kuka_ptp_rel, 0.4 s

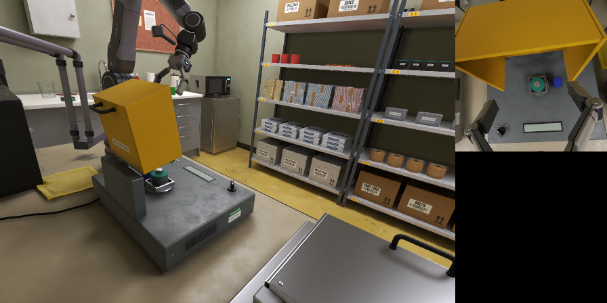R joints 31 13 116 141 -61 117, 233 -268 361, -33 -44 -84, -81 59 1, 86. Camera 383 -883 436, 4 93 -36, 100 -2 6

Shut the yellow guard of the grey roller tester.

PTP_REL {A1 12.40, A2 -3.33, A3 -6.39, A4 3.40, A5 -2.74, A6 -13.69}
GRIP(92.0)
